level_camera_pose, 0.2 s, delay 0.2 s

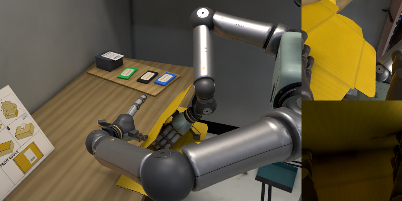R 32 774 945, -69 72 11, -25 -10 -96, 126, tips 0 -76 145, 23 74 147, 0 74 147, -23 74 147. L -45 618 861, 49 23 84, 12 -97 19, 126, tips 0 76 145, 23 -74 147, 0 -74 147, -23 -72 147. Base. Camera 799, -1 54 84, 100 2 0
R508694486431572511475490404126t500500500i500500500m500500500r500500500 L489654465549523584512403519126t500500500i500500500m500500500r500500500 B500500500

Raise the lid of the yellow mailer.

R509696486432573510475490404126t500501500i500499500 L491662466549525583513403522126r500499499
